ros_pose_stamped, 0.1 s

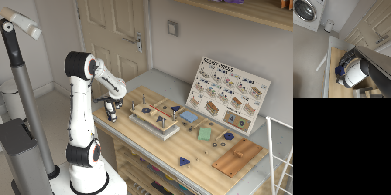R 390 374 30, 0 0 -100, 29 96 0, 40, tips 22 36 176, 33 97 178, 9 97 177, -14 57 91, -30 56 82. Base. Camera -289 -1033 1185, 45 69 -56, 82 -58 -5
pose: {position: {x: 0.3898, y: 0.3744, z: 0.0297}, orientation: {x: -0.146, y: -0.989, z: 0.002, w: 0.002}}
gripper: {position: 0.0398}
thumb: {thumb_x: 0.0215, thumb_y: 0.0361, thumb_z: 0.1761}
index: {index_x: 0.0334, index_y: 0.0973, index_z: 0.1778}
middle: {middle_x: 0.0086, middle_y: 0.0972, middle_z: 0.1772}
ring: {ring_x: -0.0140, ring_y: 0.0572, ring_z: 0.0911}
little: {little_x: -0.0303, little_y: 0.0560, little_z: 0.0824}
base: {forward: 0.0000, left: 0.0000, turn_left: 0.000}

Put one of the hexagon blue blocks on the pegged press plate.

pose: {position: {x: 0.3899, y: 0.3744, z: 0.0291}, orientation: {x: -0.146, y: -0.989, z: 0.001, w: 0.001}}
gripper: {position: 0.0238}
thumb: {thumb_x: 0.0222, thumb_y: 0.0497, thumb_z: 0.1739}
index: {index_x: 0.0328, index_y: 0.0915, index_z: 0.1768}
middle: {middle_x: 0.0092, middle_y: 0.0912, middle_z: 0.1757}
ring: {ring_x: -0.0140, ring_y: 0.0571, ring_z: 0.0874}
little: {little_x: -0.0291, little_y: 0.0568, little_z: 0.0789}
base: {forward: 0.0000, left: 0.0001, turn_left: 0.000}
